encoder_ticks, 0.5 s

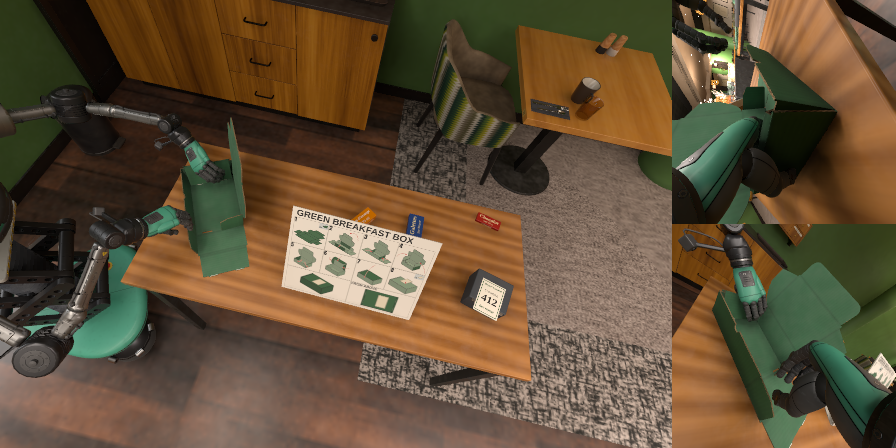R joints 48 41 -26 118 47 -73 8, 569 -141 124, 24 5 -97, 81 54 23, 18, tips 15 31 124, 21 63 126, 4 63 125, -12 64 121, -28 66 109. L joints 77 35 -65 71 91 -47 -87, 703 111 30, 62 -2 -79, 9 100 4, 31, tips 15 -28 123, 21 -77 125, 4 -71 126, -13 -67 122, -27 -69 109. Torso joints 169. Base. Camera 792 -729 1065, 23 43 -87, 94 -32 9
2596,2518,1750,3386,2587,1213,2139,18,15,31,124,21,63,126,4,63,125,-12,64,121,-28,66,109,2926,2443,1304,2855,3088,1512,1061,31,15,-28,123,21,-77,125,4,-71,126,-13,-67,122,-27,-69,109,169,0,0,2048

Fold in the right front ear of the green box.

2468,2508,1789,3518,2415,1113,2498,18,15,31,124,21,64,125,4,63,125,-12,64,121,-28,66,109,2926,2441,1303,2852,3087,1512,1062,16,19,-54,113,21,-58,121,4,-61,123,-13,-68,122,-27,-69,109,169,0,0,2048
